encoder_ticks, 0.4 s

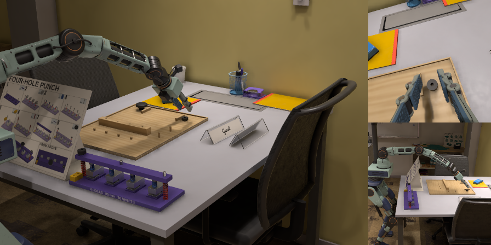R joints -1 78 -24 42 64 26 129, 900 -69 75, 69 7 -72, 10 -99 0, 36. Torso joints 338. Base. Camera -712 -1403 762, 72 60 -34, 63 -78 -2
2037,2937,1773,2530,2777,2347,3512,36,338,0,0,2048

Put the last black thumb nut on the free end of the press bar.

2040,2938,1782,2533,2782,2338,3500,36,338,0,0,2048
